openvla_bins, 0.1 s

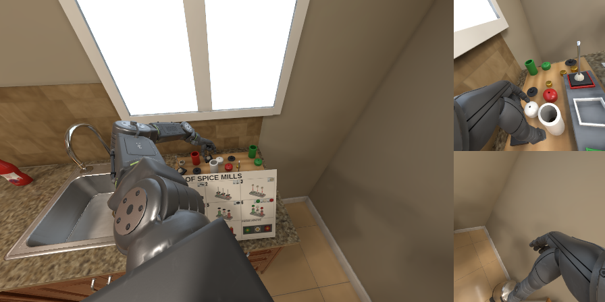R 426 145 56, 0 75 67, 85 -35 40, 81, tips 13 -10 103, 18 89 104, 3 90 105, -11 90 102, -24 88 86. L -94 20 837, 16 86 49, -78 42 -47, 38, tips 12 -5 105, 12 -74 105, 5 -37 62, -8 -34 56, -18 -33 50. Base. Head 58 42. Camera 1618, 0 -75 -67

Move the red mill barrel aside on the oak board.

128 128 128 128 128 128 255 128 128 128 128 128 128 128 128 128 128 128 128 128 128 128 113 120 131 130 117 121 119 128 128 128 128 128 128 128 128 128 128 128 128 128 128 128 128 128 128 128 128
